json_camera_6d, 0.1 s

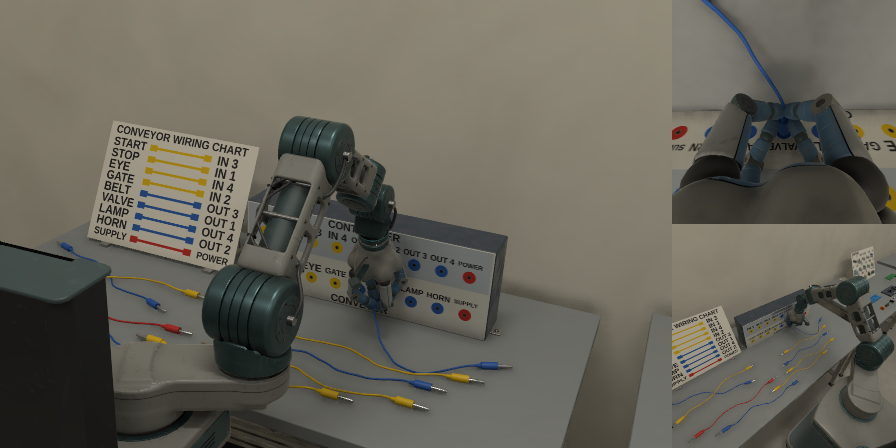R 87 160 1632, 8 78 62, -34 -56 75, 11, tips 0 -12 154, 12 0 154, 0 19 158, -20 0 158. Base. Camera 1625, 5 -92 -38
{"arm": {"position": [0.087, 0.160, 1.632], "rotation": [-0.936, 0.271, -0.226, -0.344, -0.558, 0.755], "gripper": 0.011, "thumb": [0.000, -0.012, 0.154], "index": [0.012, 0.000, 0.154], "middle": [0.000, 0.019, 0.158], "ring": [-0.020, 0.000, 0.158]}, "base": [0.000, 0.000, 0.000]}

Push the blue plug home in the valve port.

{"arm": {"position": [0.074, 0.157, 1.600], "rotation": [-0.936, 0.268, -0.230, -0.345, -0.555, 0.757], "gripper": 0.034, "thumb": [0.000, -0.028, 0.158], "index": [0.028, 0.000, 0.158], "middle": [0.000, 0.027, 0.157], "ring": [-0.027, 0.000, 0.157]}, "base": [0.000, 0.000, 0.000]}
